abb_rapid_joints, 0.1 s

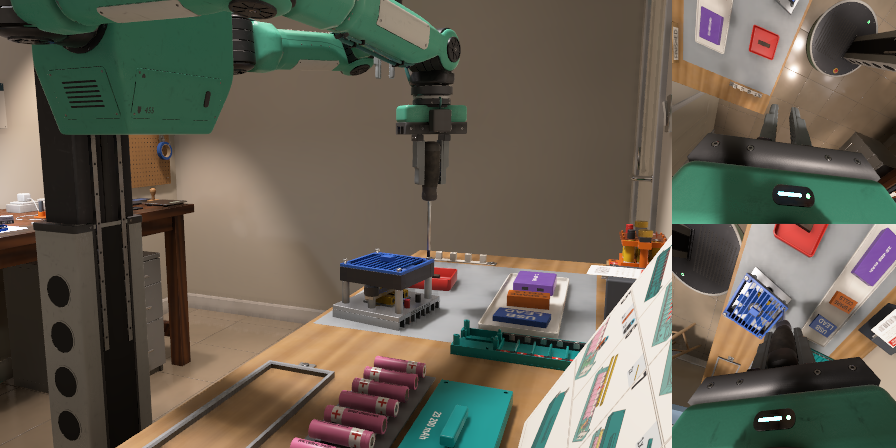R joints 90 2 -100 77 -88 80 124, 589 107 237, 0 1 -100, 76 66 0, 29. L joints 95 73 -71 128 106 -107 -16, 415 341 442, 0 -1 -100, -96 -27 0, 18. Torso joints 795. Base. Camera 877 -852 309, -43 89 -15, 90 44 -1
T_ROB_R: MoveAbsJ [89.7,1.9,-100.0,76.9,-87.8,79.7,123.9], vmax, fine, tool0;
T_ROB_R: g_MoveTo 28.8;
T_ROB_L: MoveAbsJ [94.8,72.6,-70.5,127.6,106.5,-107.5,-16.4], vmax, fine, tool0;
T_ROB_L: g_MoveTo 17.7;
Set_torso [794.9];
Set_base [0.0,0.0,0.0];

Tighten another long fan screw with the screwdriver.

T_ROB_R: MoveAbsJ [90.0,1.8,-99.9,76.5,-86.8,80.4,140.5], vmax, fine, tool0;
T_ROB_R: g_MoveTo 0.0;
